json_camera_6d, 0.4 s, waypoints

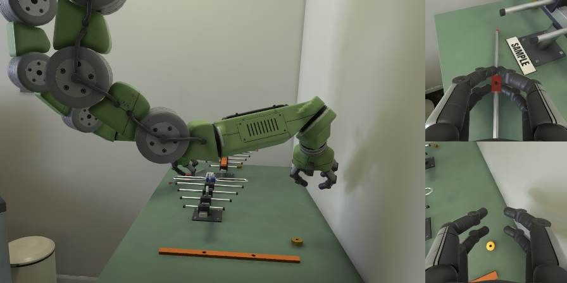R 267 96 902, 25 57 79, 92 11 -37, 26, tips 18 -21 147, 18 21 147, -18 21 146, -18 -21 147. L -98 119 1404, 26 59 77, 91 12 -40, 0, tips 18 7 146, 18 -6 146, -18 -15 147, -18 16 147. Base. Camera 444, 4 -98 -20
{"right": {"position": [0.267, 0.096, 0.902], "rotation": [0.302, -0.816, 0.492, 0.920, 0.114, -0.375], "gripper": 0.026, "thumb": [0.018, -0.021, 0.147], "index": [0.018, 0.021, 0.147], "middle": [-0.018, 0.021, 0.146], "ring": [-0.018, -0.021, 0.147]}, "left": {"position": [-0.098, 0.119, 1.404], "rotation": [0.329, -0.800, 0.501, 0.908, 0.121, -0.402], "gripper": 0.000, "thumb": [0.018, 0.007, 0.146], "index": [0.018, -0.006, 0.146], "middle": [-0.018, -0.015, 0.147], "ring": [-0.018, 0.016, 0.147]}, "base": [0.000, 0.000, 0.000]}

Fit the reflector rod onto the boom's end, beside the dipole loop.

{"right": {"position": [0.267, 0.096, 0.902], "rotation": [0.302, -0.816, 0.492, 0.920, 0.114, -0.375], "gripper": 0.026, "thumb": [0.018, -0.021, 0.147], "index": [0.018, 0.021, 0.147], "middle": [-0.018, 0.021, 0.146], "ring": [-0.018, -0.021, 0.146]}, "left": {"position": [-0.125, 0.093, 1.409], "rotation": [0.329, -0.801, 0.501, 0.908, 0.121, -0.402], "gripper": 0.000, "thumb": [0.018, 0.006, 0.145], "index": [0.018, -0.002, 0.144], "middle": [-0.018, -0.009, 0.145], "ring": [-0.018, 0.011, 0.145]}, "base": [0.000, 0.000, 0.000]}
